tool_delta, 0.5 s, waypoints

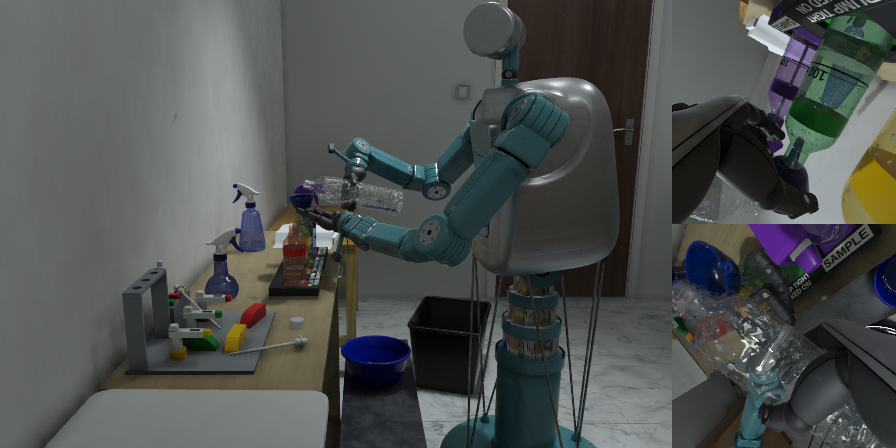R 38 260 1596, 6 -2 -100, -20 98 -3, 40, tips 14 16 123, 21 76 125, 4 67 128. L -91 306 1598, -91 -34 23, -18 -17 -97, 51, tips 15 -2 124, 15 -91 125, 6 -44 74. Base. Camera 1225, 0 21 98, 100 2 0

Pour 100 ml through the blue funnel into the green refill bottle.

R499495500498500510485t503524496i500491499m501480493 L500500500500500500501t501500500i500500500m500500500
